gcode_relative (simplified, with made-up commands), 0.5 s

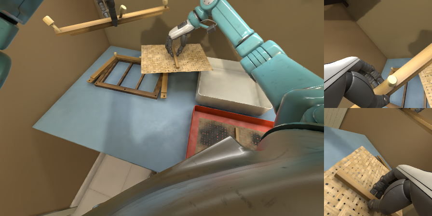R 591 -316 168, 3 6 -100, 43 90 7, 9, tips 15 33 125, 24 56 125, 7 58 126. L 597 -80 349, 6 -5 -100, -99 -13 -5, 24, tips 15 -27 124, 24 -65 125, 7 -65 125. Base. Head -26 57. Camera 137 -31 513, 49 -23 -84, -44 -90 0

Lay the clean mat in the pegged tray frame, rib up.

T1 G91 G1 X0.0 Y0.0 Z0.0 A0.0 B0.0 C0.0 S0.0
T2 G91 G1 X0.0 Y0.0 Z0.0 A0.0 B0.0 C0.0 S9.1
M100 (base) 6.5 6.4 0.3
